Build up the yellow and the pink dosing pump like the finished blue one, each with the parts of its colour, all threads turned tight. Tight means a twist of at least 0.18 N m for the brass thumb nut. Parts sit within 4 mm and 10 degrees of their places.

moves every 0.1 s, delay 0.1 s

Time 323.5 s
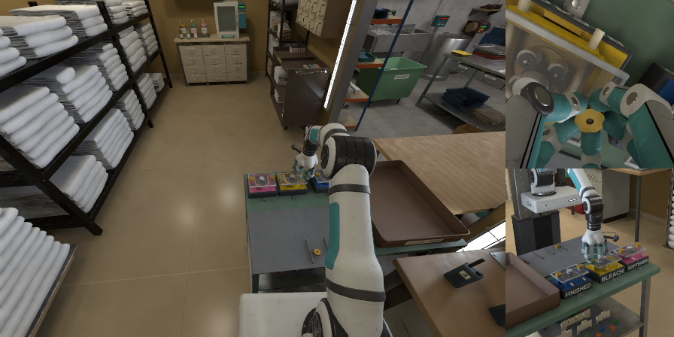C545 R566682429500600500587500451019t500483646i515492646m512513646r490515646l483497646e556574338

R501498499500530500500m484488489l522498488
R501498499500529500500i483516486m483488488
R501498499500529500500
R501498499501528500500i483518486m482489488r508481488l522496488
R501498498501519500500
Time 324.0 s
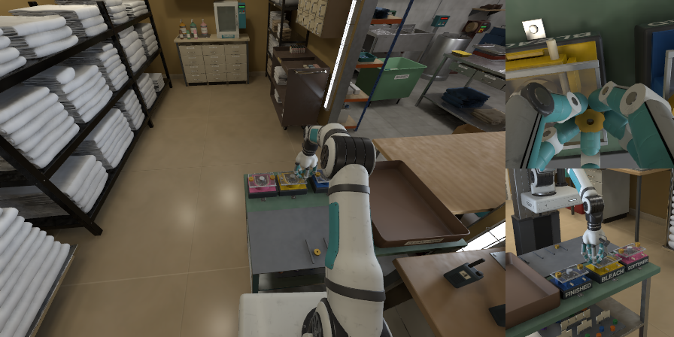C545 R566682429500600500547500412018t500483646i515491646m513512646r490515646l483498646e556574338

R501498498500508500500i484519486m481490488l523493488
hold
hold
Ri484520486m481490488l523493487
R501498499500504500500
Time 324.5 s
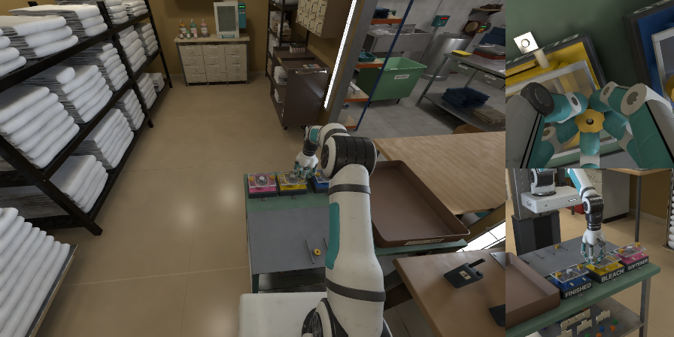C545 R566682429500600500537500407018t500483646i515492646m511513646r489514646l483496646e556574338

R501498499500511500500
R501498498500516500500
R500498499500517500500i483506489m483489489r511483488
R500498500500515500500i482501491m485489490r511484489
R500498500501509500500i482499491r511485489l523496487
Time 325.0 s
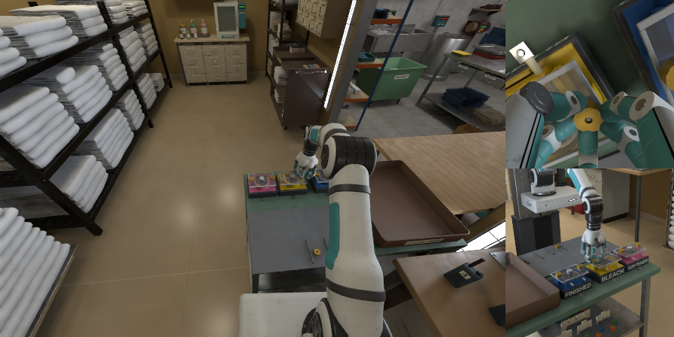C545 R566682429500600500515500401018t500482646i517504644m508515645r489513646l483494646e556574338

Ri481498490m485488489l523497487
R501498500500501500500
Ri481497490
Ri480495490m486489490r512486489l523498487
hold
